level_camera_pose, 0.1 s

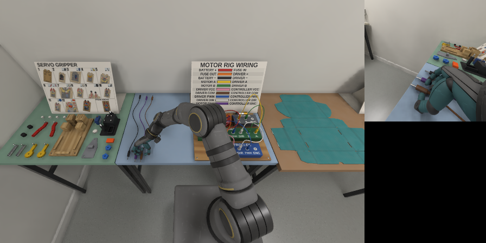R -202 692 322, -1 86 -52, -100 0 2, 13, tips 14 22 90, 14 57 91, 5 37 63. Base. Head 0 52. Camera 701, 0 79 62, 100 0 0
R449673331499586448400500502013t500500500i500500500m500500500 B500500500 E500500

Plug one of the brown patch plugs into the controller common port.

R451674330499586448400501502013
